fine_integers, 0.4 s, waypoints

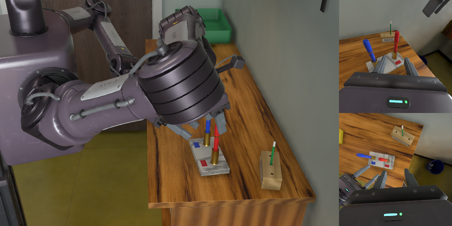R 445 -143 212, 32 11 -94, 10 -99 -8, 50. L 434 -22 113, 63 -61 -49, -70 -72 0, 50. Base. Camera 56 -864 740, 30 80 -53, 94 -34 1
44518,-14280,21160,-29984,-1368,-5102,4997,43367,-2181,11286,22475,-9118,13185,5032,0,0,0

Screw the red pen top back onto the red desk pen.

43260,-16204,21614,-29437,-2336,-6547,4997,43470,-2031,11344,22590,-9117,13112,5032,1,2,3
